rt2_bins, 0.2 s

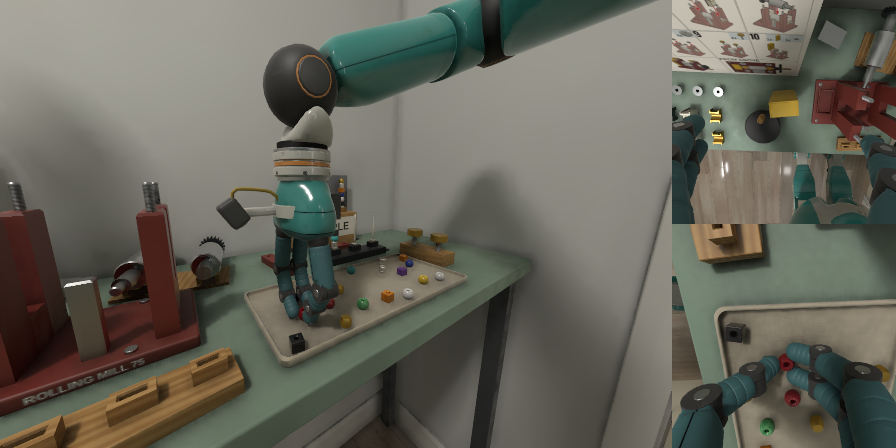R 390 -159 801, 0 1 -100, 100 1 0, 4, tips 0 -12 145, 12 10 146, -12 9 146. L 509 225 1079, 0 0 -100, 0 -100 0, 126, tips 0 75 145, 12 -74 147, -12 -74 147. Base. Head -34 10. Camera 169 -52 945, 81 -55 -18, -56 -83 0

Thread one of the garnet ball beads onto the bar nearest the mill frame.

0 128 128 129 128 128 128 255 128 128 128 128 128 128 128 128 128 128 128 128 128 128 128 0 128 128 128 128 128 128 128 128 128 128 128 128 128 128
